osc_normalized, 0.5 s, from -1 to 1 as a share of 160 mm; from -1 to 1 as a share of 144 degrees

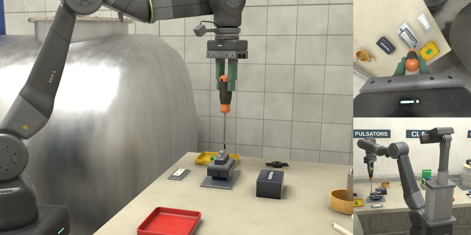R 590 213 251, 0 -1 -100, -73 68 0, 31. Camera 661 -903 367, -18 97 -18, 98 18 0

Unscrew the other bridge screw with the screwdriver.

[0.005, -0.011, 0.000, 0.001, 0.000, -0.426, 0.73]
